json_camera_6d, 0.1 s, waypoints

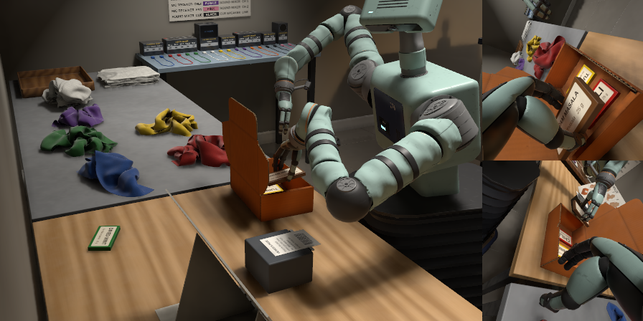R 139 -105 1738, -7 93 35, -11 34 -93, 50, tips 13 8 104, 18 71 105, 3 71 105. L 115 33 1451, -24 93 27, 37 35 -86, 51, tips 13 -8 104, 17 -70 105, 4 -71 106. Base. Camera 686, -2 -93 -37
{"right": {"position": [0.139, -0.105, 1.738], "rotation": [0.992, 0.101, -0.076, -0.106, 0.345, -0.933], "gripper": 0.050, "thumb": [0.013, 0.008, 0.104], "index": [0.018, 0.071, 0.105], "middle": [0.003, 0.071, 0.105]}, "left": {"position": [0.115, 0.033, 1.451], "rotation": [0.899, 0.106, 0.425, 0.367, 0.345, -0.864], "gripper": 0.051, "thumb": [0.013, -0.008, 0.104], "index": [0.017, -0.070, 0.105], "middle": [0.004, -0.071, 0.106]}, "base": [0.000, 0.000, 0.000]}

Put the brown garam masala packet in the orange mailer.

{"right": {"position": [0.139, -0.106, 1.737], "rotation": [0.992, 0.102, -0.076, -0.106, 0.343, -0.933], "gripper": 0.051, "thumb": [0.013, 0.008, 0.103], "index": [0.018, 0.070, 0.105], "middle": [0.003, 0.071, 0.105]}, "left": {"position": [0.098, 0.025, 1.490], "rotation": [0.883, 0.174, 0.435, 0.355, 0.358, -0.864], "gripper": 0.037, "thumb": [0.014, -0.025, 0.102], "index": [0.016, -0.059, 0.104], "middle": [0.003, -0.065, 0.104]}, "base": [0.000, 0.000, 0.000]}
